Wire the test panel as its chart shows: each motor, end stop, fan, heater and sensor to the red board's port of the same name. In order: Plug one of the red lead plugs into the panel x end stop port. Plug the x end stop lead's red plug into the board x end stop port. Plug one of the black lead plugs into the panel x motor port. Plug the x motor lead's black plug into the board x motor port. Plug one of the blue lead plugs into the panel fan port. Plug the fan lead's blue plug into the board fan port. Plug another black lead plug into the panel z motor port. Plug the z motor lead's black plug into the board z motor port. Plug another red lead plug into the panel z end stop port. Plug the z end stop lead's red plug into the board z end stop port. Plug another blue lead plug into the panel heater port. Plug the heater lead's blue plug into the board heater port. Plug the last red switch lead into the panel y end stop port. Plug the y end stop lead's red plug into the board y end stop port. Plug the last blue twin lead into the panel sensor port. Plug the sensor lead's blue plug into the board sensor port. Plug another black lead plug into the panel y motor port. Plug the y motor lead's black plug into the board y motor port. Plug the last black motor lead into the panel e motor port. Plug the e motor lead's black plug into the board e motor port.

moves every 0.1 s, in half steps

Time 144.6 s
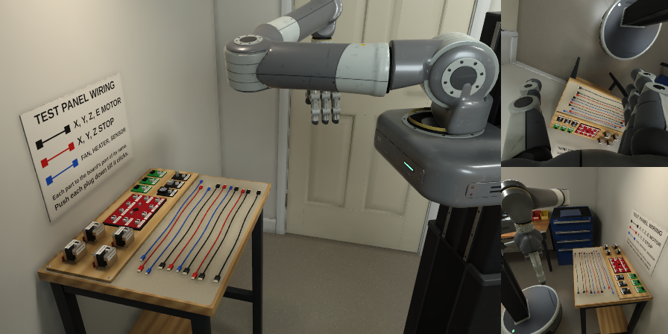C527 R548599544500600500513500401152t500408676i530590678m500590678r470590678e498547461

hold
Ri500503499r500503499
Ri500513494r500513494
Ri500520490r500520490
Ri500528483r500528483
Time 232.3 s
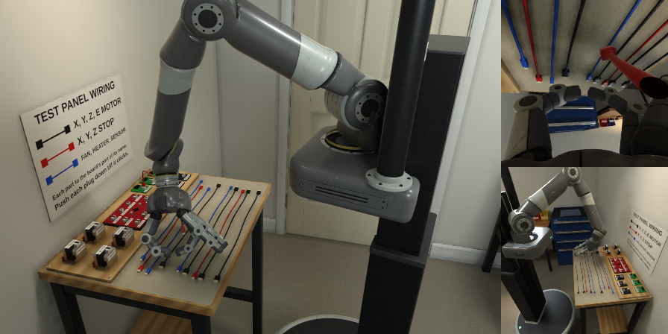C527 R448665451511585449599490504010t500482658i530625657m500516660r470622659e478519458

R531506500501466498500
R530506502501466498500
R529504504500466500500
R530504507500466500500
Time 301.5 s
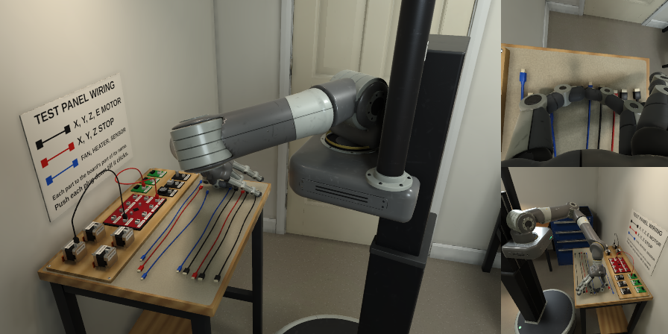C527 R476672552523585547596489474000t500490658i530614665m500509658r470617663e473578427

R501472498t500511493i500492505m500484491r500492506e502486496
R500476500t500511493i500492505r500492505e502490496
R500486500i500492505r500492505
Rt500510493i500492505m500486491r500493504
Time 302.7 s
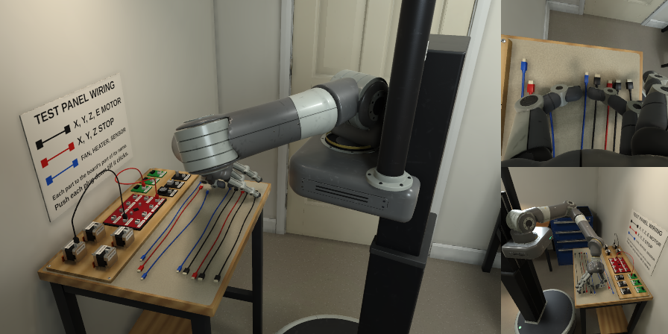C527 R476670546522585547596489474009t500483658i530610668m500516660r470615665e477577422

R501520494t500497500i500514490m500502500r500510491
R498514499i500509492
R489506503i500504496r500505496
R482502504t500500501
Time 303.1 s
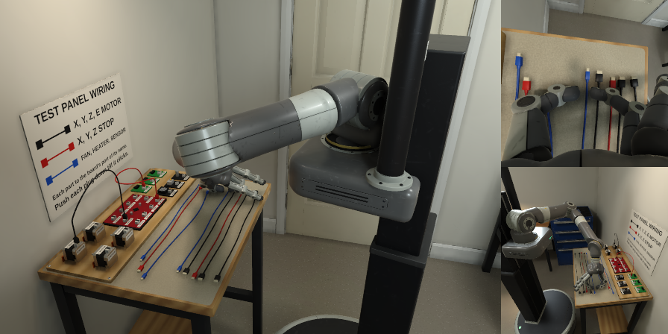C527 R475673545523585547596489474014t500480657i530623658m500518660r470624657e477578422

R479500505t500500501m500499500
R482498504t500501501
R495494502t500500501
R502486501
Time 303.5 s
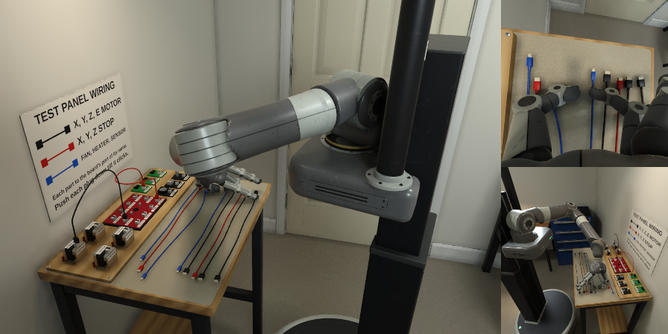C527 R472673546523585547596489474013t500481658i530624657m500517660r470625657e476578423

R503478499
R504474502
R506472505e501490498
R507476508e499494502
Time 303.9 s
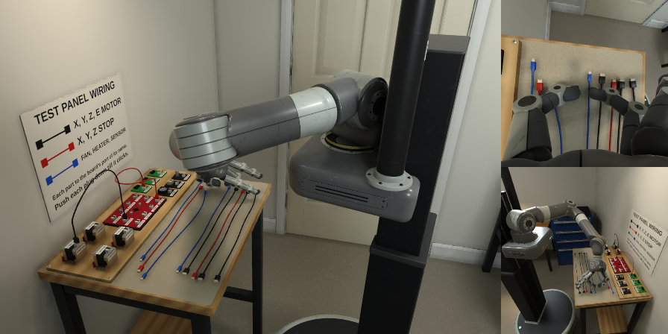C527 R473667546522585547596489474013t500481658i530624657m500517660r470625657e476575423

R506482505
R504488505
hold
hold
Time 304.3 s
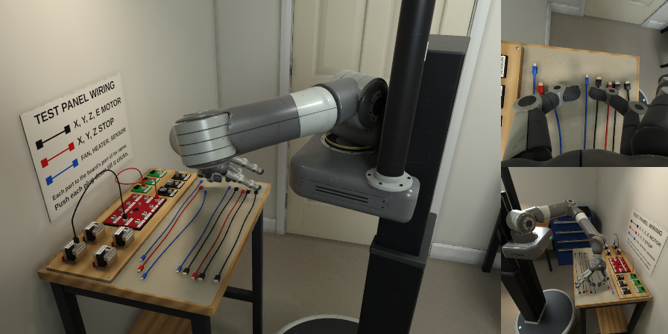C527 R474664547522585547596489474013t500481658i530624657m500517660r470625657e476574423

R511516513500498500500t500501500m500499500
R522530523500496500500t500502499i500500501m500497499
R521532524500496500500t500507496i500495504m500489494r500495504
R514528516t500502499i500499501m500497499r500499500
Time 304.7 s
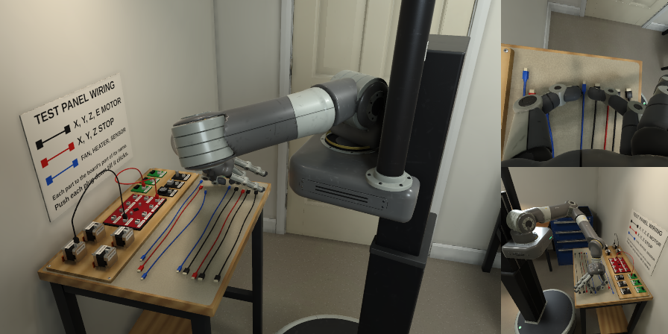C527 R477669551522585547597489476007t500483657i530624657m500513658r470624658e474576426

R508522506t500507496i500497502m500489495r500496504
R503514504t500499502i500505495m500503504r500503497
R496508503t500503499i500503497m500496499r500499501
R493506501t500497504i500508492m500505504r500502498
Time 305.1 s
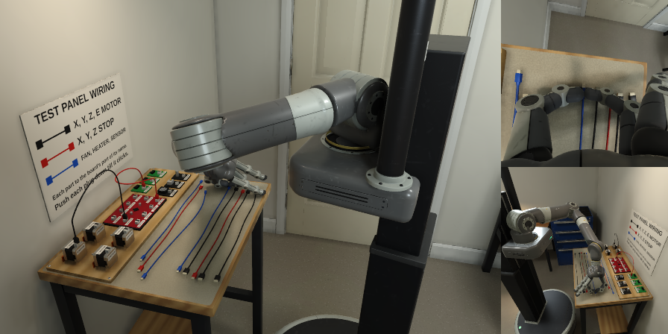C527 R478673552521585548597489477000t500487655i530618663m500510658r470621661e473578428

R492506498m500504502r500503497
R491506495t500495505m500505503r500503497
R494506495t500497502i500505496m500505503r500505496
R496506494t500499500i500505496r500503497
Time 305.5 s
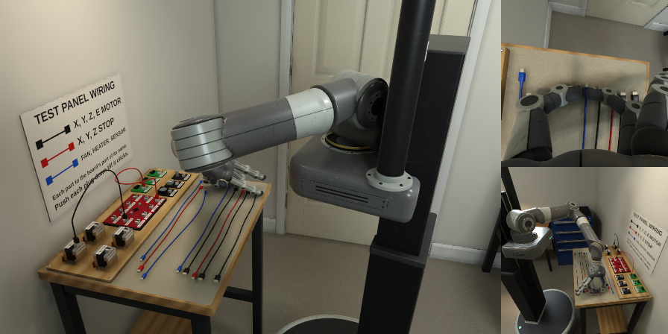C527 R477673552521585548597489477004t500484658i530621660m500512658r470619662e473578428

Rm500504504
Rm500504504r500505496
Rr500503497
Rm500504505
Rr500505496
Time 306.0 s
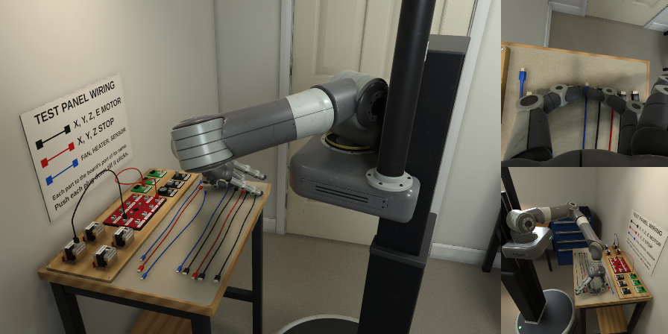C527 R476673552521585548597489477005t500484658i530624658m500513658r470619662e474578427

R499508497m500505505r500505496
R501512498m500505505
Rr500504497
R499512497
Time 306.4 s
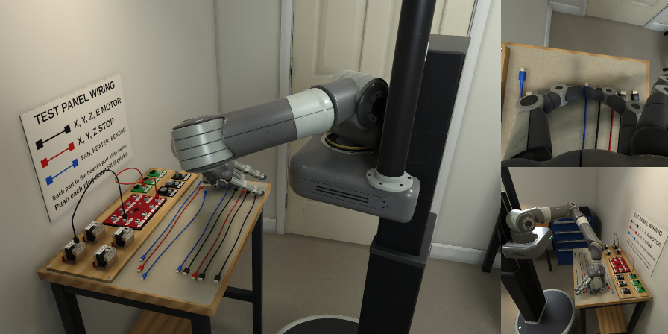C527 R476673552521585548597489477005t500484658i530624658m500512659r470624658e474578427

Rm500506506
hold
Rm500507507
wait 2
R501498498e503502495
R501484498e504496493
R502472501m500506505e502488496
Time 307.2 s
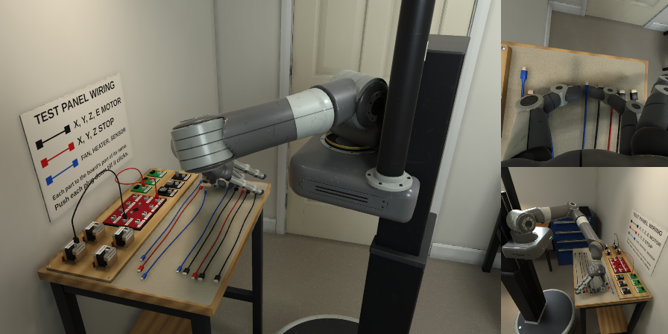C527 R476671551521585547597489477010t500484658i530624658m500517664r470624658e474578427

R501468503m500499498e501486498
R500480500m500495495e502492496
Re501496498
R500498500
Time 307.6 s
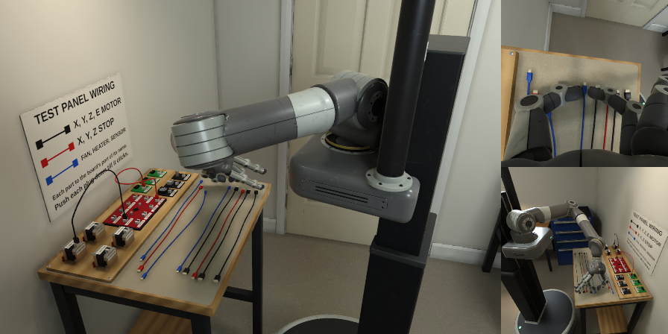C527 R476667551521585548597489477007t500484658i530624658m500515661r470624658e474575426

hold
R500502500
R504514497498498495500
R507526495498498490500t500501500
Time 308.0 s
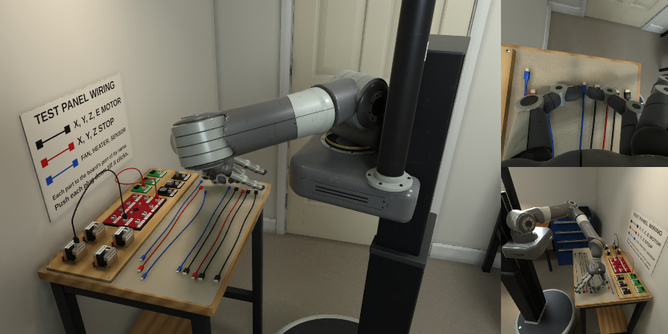C527 R477669551523585547596486478007t500484658i530624658m500514661r470624658e474576426

R506528496499500493500
R503522499499500497500
R502514501
R500510500
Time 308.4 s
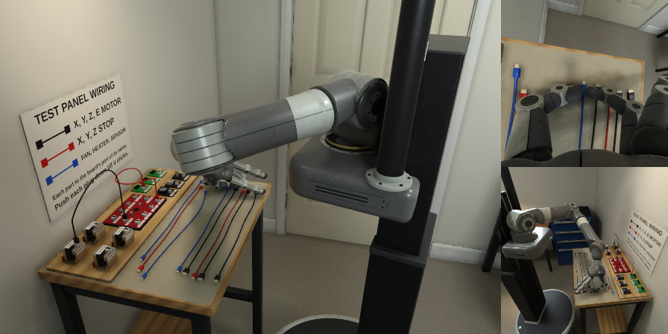C527 R478673551525585547596484478006t500484658i530624658m500514661r470624658e474579427

hold
hold
Rt500503500i500501499m500495499
Rt500504500m500494499
Rt500504500
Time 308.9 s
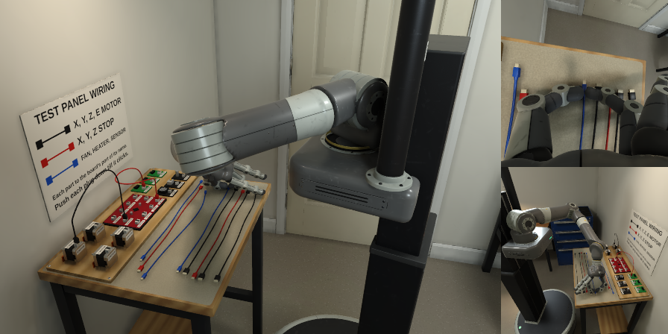C527 R477673551525585547596484478001t500487658i530623658m500511660r470624658e474579427

Rt500499500m500499500
Rt500500499i500499500m500497498r500499501
Ri500497502r500497503
Rt500502499i500497503m500497498r500495504
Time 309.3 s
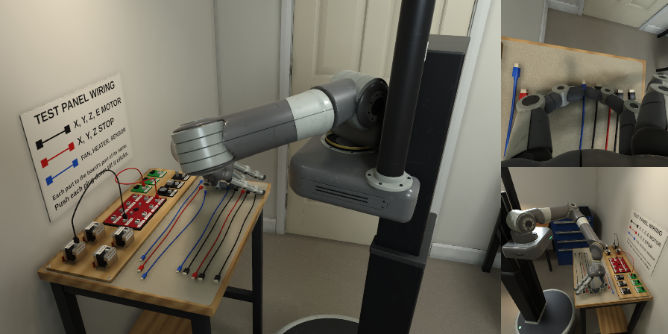C527 R478673551525585547596484478001t500486658i530617663m500510660r470622660e474579427

Ri500499501r500495504
Rr500496503
Ri500499500r500495504
hold
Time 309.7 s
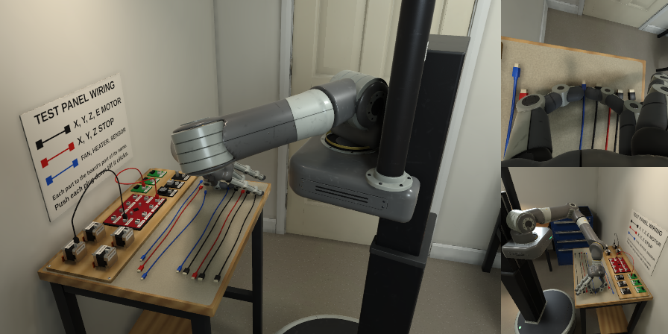C527 R478673551525585547596484478001t500486658i530616664m500510660r470616664e474579427

R502500501t500503499m500495498
R502494501t500506497i500495504m500490495r500498501
R500484500t500510495i500492505m500485491r500497502
R500476500t500507496i500492505m500489494r500493504
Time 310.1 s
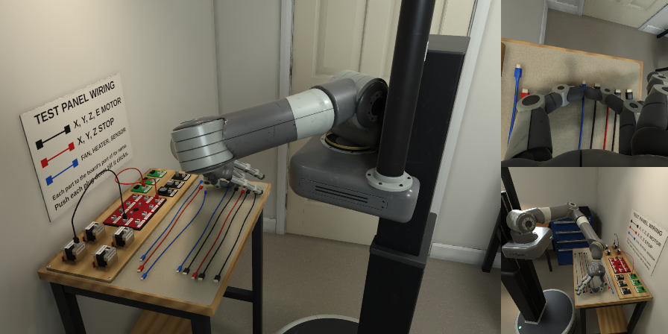C527 R478671550525585547596484478000t500487658i530610668m500510660r470612667e474578427

R500472500t500506497i500492505m500492496r500492505
R499476502i500492505r500492505
R500484500i500492505r500492505
R500492500i500492504r500493504
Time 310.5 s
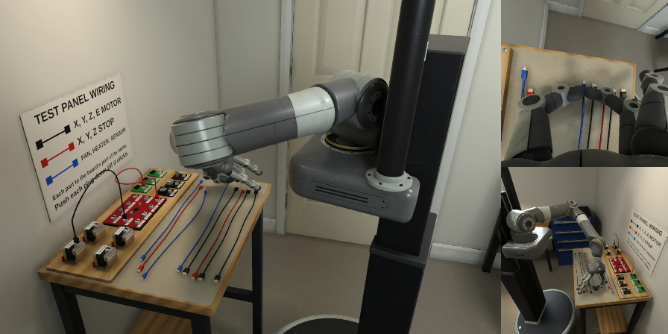C527 R478666550525585547596484478000t500487658i530601673m500510660r470602673e474575426

hold
Ri500495502r500497501
hold
R498498499498500499500i500497501r500497501
R488492492487502503500r500496501
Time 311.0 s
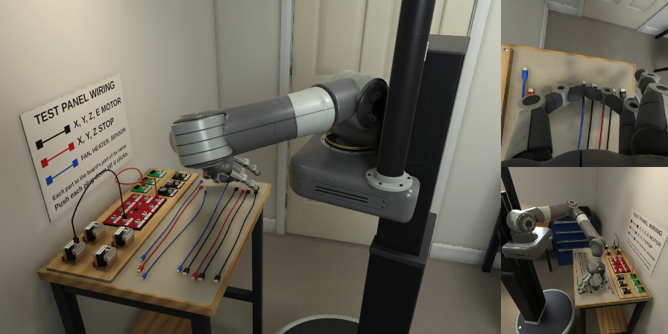C527 R477666550525585546596484478000t500487658i530595676m500510660r470598675e474575426

R475486483476502508500e480448539
R468484479469502511500t500506496m500491495e478434547
R467484476466504509500e477422562
R465482475466504509500t500507495m500489493r500501500e480422569
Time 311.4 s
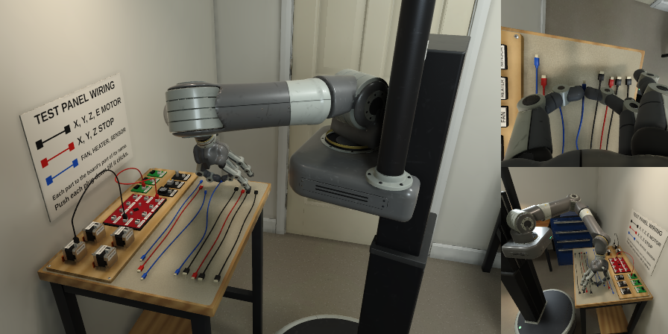C527 R471663545520594527597486479000t500487658i530594676m500510660r470594676e470561436

R464482477465504511500t500508494m500487492e485430569
R464482477465504511500t500510494m500485491
R464482477465504511500t500511493m500484490
R464484477463504510500t500512492m500482488
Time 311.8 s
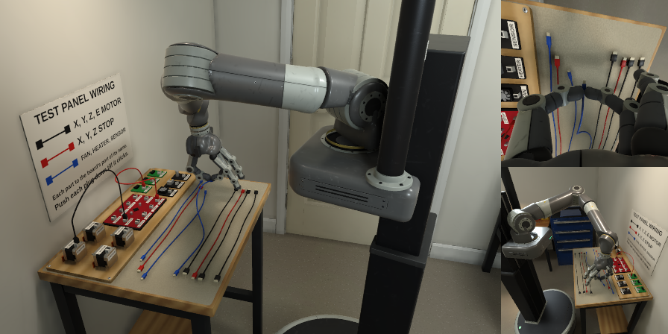C527 R464660540513599505597488479000t500487658i530594676m500510660r470595676e467547451

R464484477463504510500
R463486481465504511500m500481489
R458490485465502511500
R455496491465502511500
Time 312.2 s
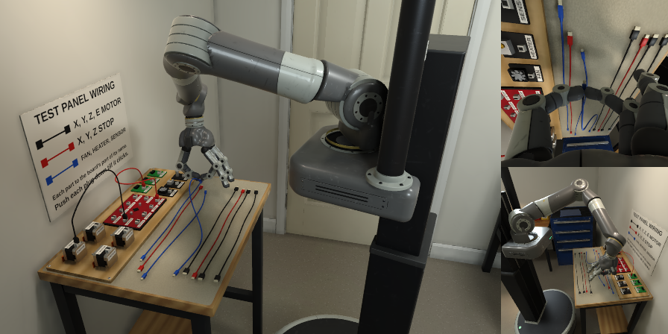C527 R454656535504597477597491480000t500487658i530594676m500510660r470595676e467538468

R454500497464504513500
R453502503462504512500
R452506509465504511500
R448512514468504510500e506532598
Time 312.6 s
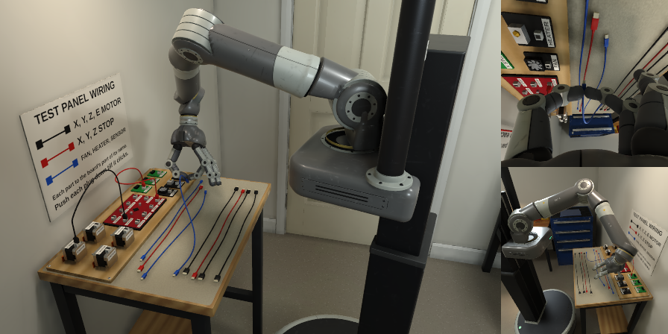C527 R444656535496588452598493479000t500487659i530594676m500510661r470595676e468538490

R443514515473504509500
R443516515484502505500
R448514514
R462512508
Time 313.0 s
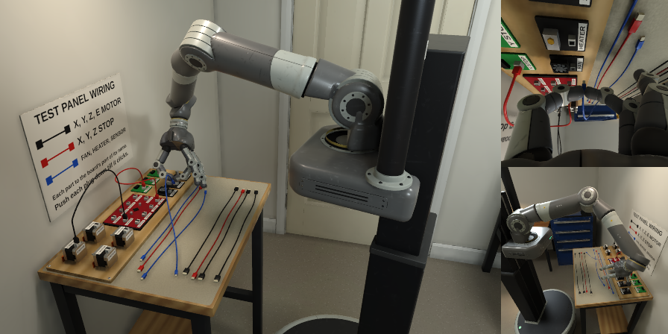C527 R432659538493581442598494479000t500487659i530594676m500510661r470595676e469546504

R475508505501502503500t500511492m500483489r500499501
R487504503t500510493m500485491
Rt500507496i500499501m500491495r500498501
hold
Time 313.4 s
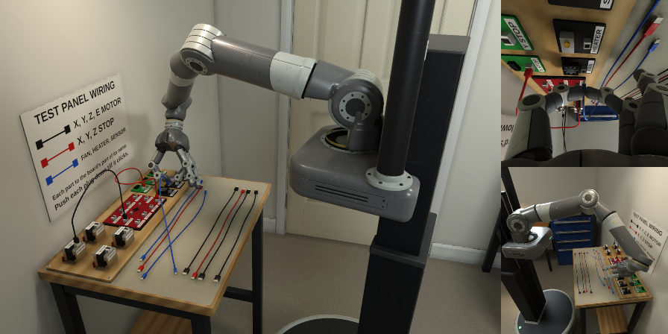C527 R428660539491581442598495478000t500487659i530594676m500510661r470594677e469548505

hold
R500508504500496500500i500501500r500501499
R501518507500490500500
R499520506
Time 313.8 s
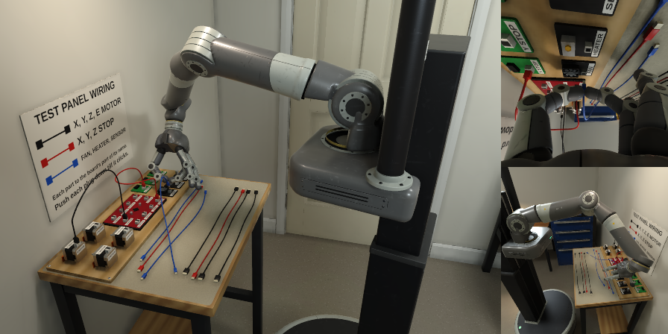C527 R428662540493581442598495482000t500487659i530595677m500510661r470594677e469550506

R499516502
R499510497
R500508496
R499506497
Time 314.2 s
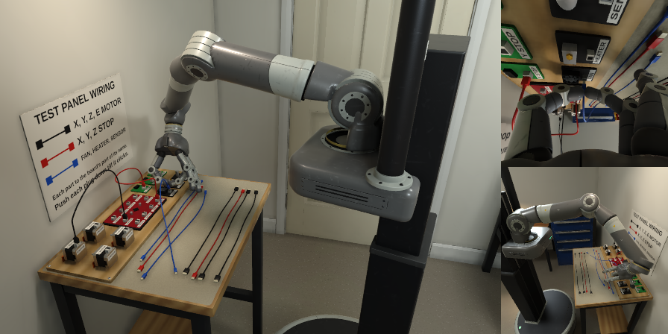C527 R428664540494581442598495483000t500487659i530595677m500510661r470594676e469553507

R500504500502500501500
R501502503514504498500
R502500505529506497500t500508495m500489494
R503498504534508495500t500509494m500487492
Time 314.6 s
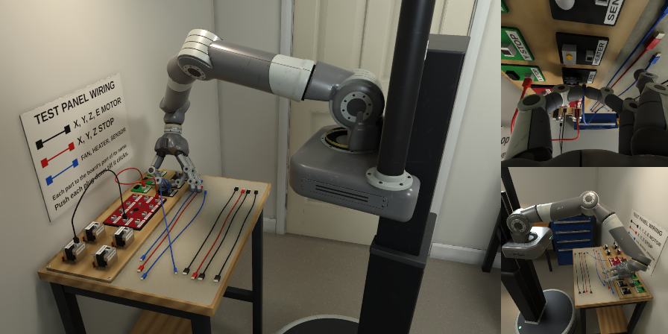C527 R428665540493585448598496480000t500487659i530595677m500510661r470594676e467550499

R502498505536508496500t500510493m500486491
R504498506536508496500t500507495i500499500m500490494r500499501
R504498506533508497500m500489494e491500408
R503498504521504498500t500508494m500487492r500500501
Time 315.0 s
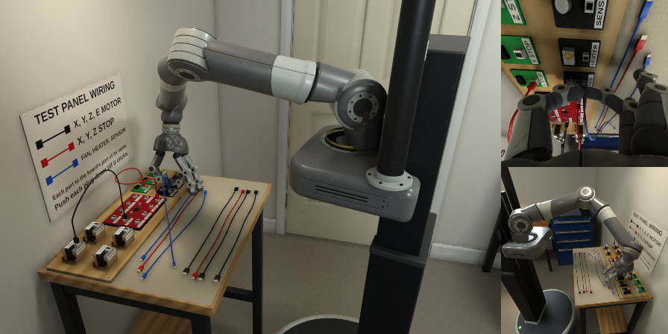C527 R429664542493596474596500473000t500487658i530594677m500510661r470594677e465547480

Rt500507495m500489493
R501502503503500499500t500506496m500491495
Rt500507496m500490494r500500499
Rt500508495m500488493r500501499
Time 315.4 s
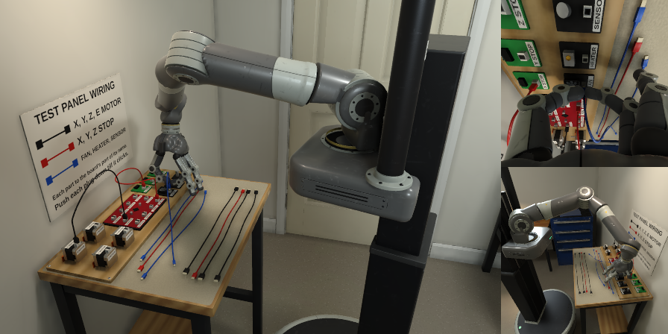C527 R429664542494597478596500473000t500487658i530594677m500510661r470594677e464548477

Rt500507496m500490494r500500499
Rt500507495i500501500m500489493r500501500
R500504500t500509494m500486491
R500506500
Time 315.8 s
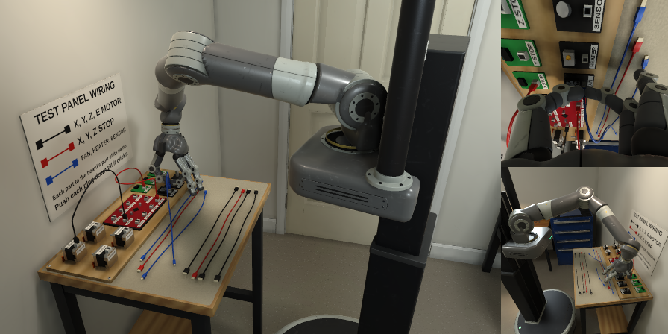C527 R429665542494597478596500473000t500487658i530595676m500510661r470595676e464548477

R500508500t500510493m500484490
R500510500t500512492m500481488
R501512498t500513491m500479486
R501516498t500515490m500476483
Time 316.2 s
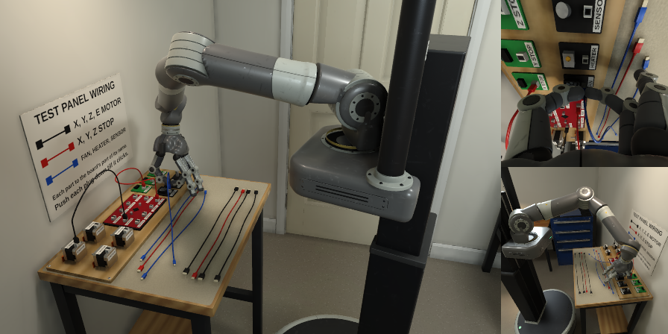C527 R429665542494597478596500473000t500487658i530595677m500511661r470595677e464548477

R501518498t500516489m500473481
R501518498t500518488m500471479
R501514498
hold
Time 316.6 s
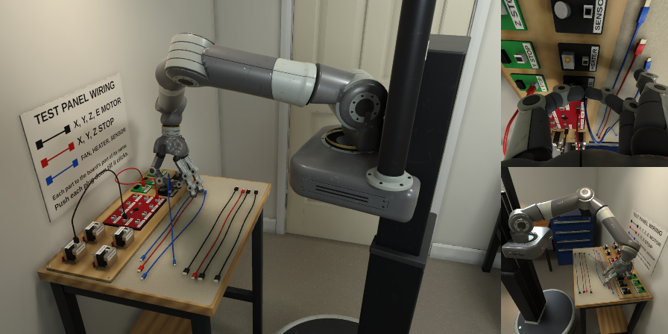C527 R429666542494597478596500473000t500487658i530595677m500511661r470595677e464549478

hold
hold
R501504498
R501498498
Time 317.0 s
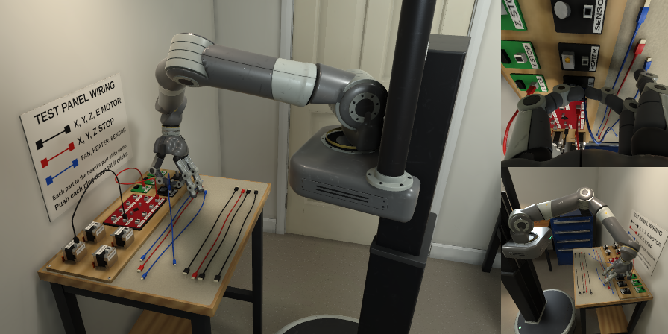C527 R429666542494597478596500473000t500487658i530595677m500511661r470595677e464549478

R501496498
Rt500517488i500499500m500473480r500499500
Rt500514490i500498500m500477484
Rt500516489i500499500m500475481r500499500
Rt500513492m500479486
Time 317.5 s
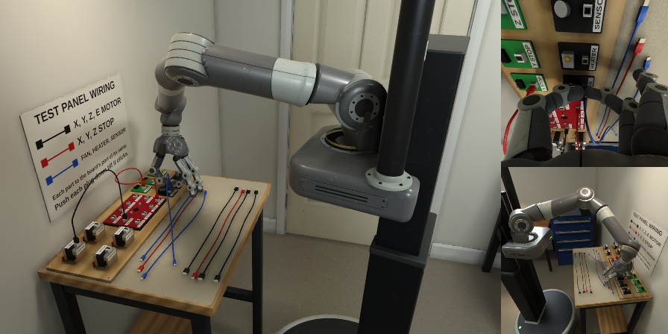C527 R429666542494597478596500473000t500487658i530593677m500510661r470594677e464549477

R500500500t500505497i500501500m500492496
R500502500t500499500m500501500
Rt500498500m500502500
R502500501t500496500m500504500
